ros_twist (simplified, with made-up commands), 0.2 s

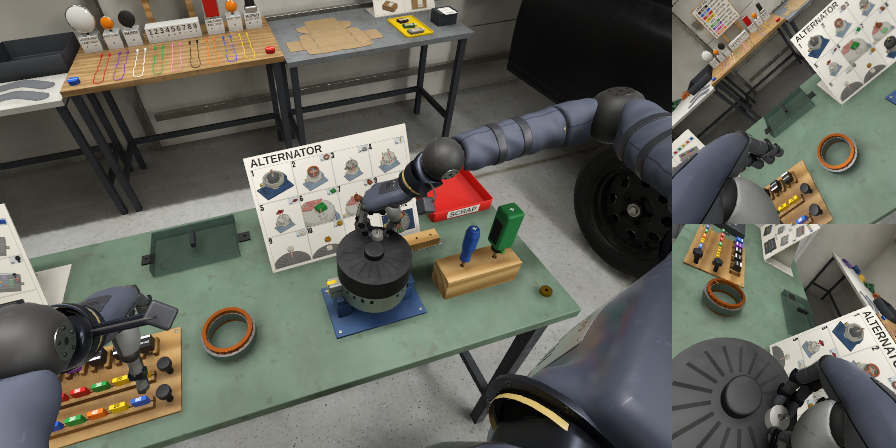R 522 -63 196, 0 0 -100, 74 67 0, 16, tips 15 32 124, 24 64 125, 5 62 125, -10 41 62, -21 39 56. L 460 400 323, 0 0 -100, -94 34 0, 96, tips 15 12 123, 21 -106 124, 4 -106 125, -13 -107 122, -28 -104 102. Base. Camera 91 310 804, 59 -37 -71, -56 -82 -4

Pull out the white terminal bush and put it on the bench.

right_twist: {linear: {x: 0.001, y: 0.000, z: 0.002}, angular: {x: 0.00, y: 0.00, z: 0.00}}
right_gripper: {position: 0.001}
right_thumb: {thumb_x: 0.000, thumb_y: 0.000, thumb_z: 0.000}
right_index: {index_x: 0.000, index_y: 0.000, index_z: 0.000}
right_middle: {middle_x: 0.000, middle_y: 0.000, middle_z: 0.000}
right_ring: {ring_x: 0.000, ring_y: 0.000, ring_z: -0.006}
right_little: {little_x: -0.003, little_y: 0.000, little_z: -0.008}
left_twist: {linear: {x: 0.000, y: 0.000, z: 0.000}, angular: {x: 0.00, y: 0.00, z: 0.00}}
left_gripper: {position: 0.096}
left_thumb: {thumb_x: 0.000, thumb_y: 0.000, thumb_z: 0.000}
left_index: {index_x: 0.000, index_y: 0.000, index_z: 0.000}
left_middle: {middle_x: 0.000, middle_y: 0.000, middle_z: 0.000}
left_ring: {ring_x: 0.000, ring_y: 0.000, ring_z: 0.000}
left_little: {little_x: 0.000, little_y: 0.000, little_z: 0.000}
cmd_vel: {linear: {x: 0.000, y: 0.000}, angular: {z: 0.00}}
